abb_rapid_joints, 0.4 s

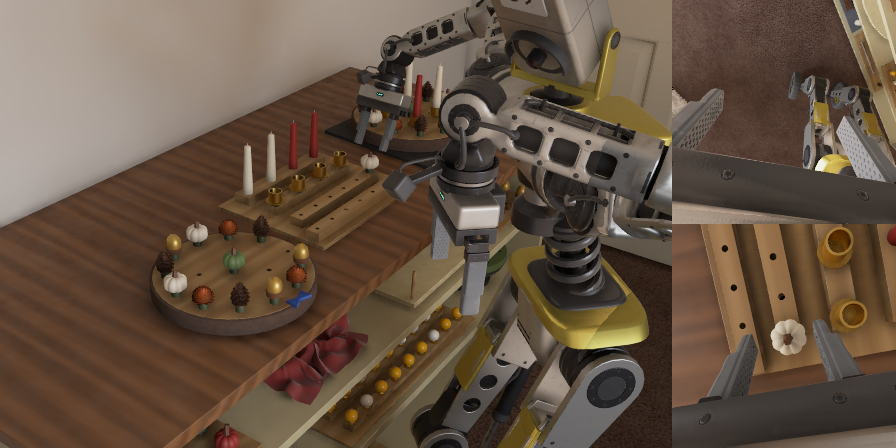R joints 64 120 -99 87 -45 60 -98, 177 -601 103, 30 30 -91, 70 -71 0, 55. L joints 7 115 19 119 125 -99 35, 296 341 356, 0 0 -100, 0 -100 0, 110. Torso joints 422. Base. Camera 608 1184 914, -17 -86 -49, -98 18 3
T_ROB_R: MoveAbsJ [64.4,120.1,-99.0,86.7,-44.5,60.5,-98.3], vmax, fine, tool0;
T_ROB_R: g_MoveTo 54.6;
T_ROB_L: MoveAbsJ [6.6,115.2,19.4,119.1,125.0,-98.6,34.7], vmax, fine, tool0;
T_ROB_L: g_MoveTo 110.0;
Set_torso [422.4];
Set_base [0.0,0.0,0.0];

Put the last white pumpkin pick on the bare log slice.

T_ROB_R: MoveAbsJ [66.2,115.7,-106.4,83.8,-42.5,55.6,-101.4], vmax, fine, tool0;
